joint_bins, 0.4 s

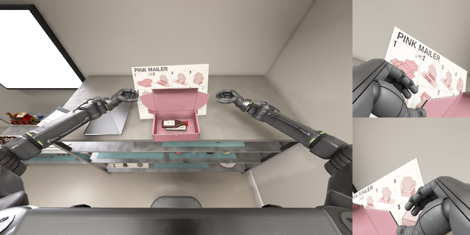R joints 49 61 -68 83 7 34 131, 577 -216 1046, 5 98 -21, 97 0 25, 24, tips 13 21 105, 17 58 105, 3 58 106, -11 58 103, -23 60 92. L joints 46 62 -63 89 -6 25 148, 578 204 1050, 7 -97 -23, -99 -4 -13, 24, tips 13 -21 105, 17 -57 106, 3 -58 105, -10 -58 102, -23 -60 92. Torso joints 788. Base. Head 0 52. Camera 129 0 1452, 62 0 -79, 0 -100 0

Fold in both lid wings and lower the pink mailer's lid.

144 114 113 127 120 119 154 76 128 128 128 128 128 128 128 128 128 128 128 128 128 128 128 131 117 123 134 132 116 124 76 128 128 128 128 128 128 128 128 128 128 128 128 128 128 128 128 128 128 128 128 128
